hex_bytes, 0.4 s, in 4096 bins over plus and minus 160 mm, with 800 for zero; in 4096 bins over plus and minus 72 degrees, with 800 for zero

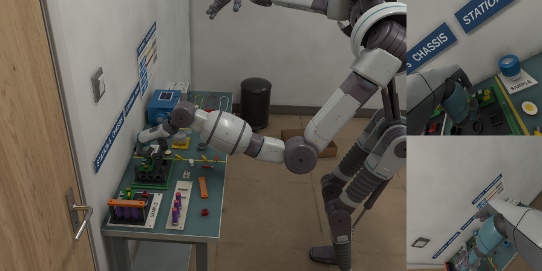R 70 434 1591, -53 51 -67, -62 30 72, 119, tips 21 -14 152, 30 130 154, 6 130 155. L -218 951 1379, -11 99 1, 99 11 2, 5, tips 24 -40 133, 27 -76 135, 8 -54 92. Base. Camera 1807, 0 52 85, 100 1 0

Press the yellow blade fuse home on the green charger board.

8008008008008008000008008008008008008008008008008317F578F7F282397DEC880080D8007FA7F3800800800800800800800
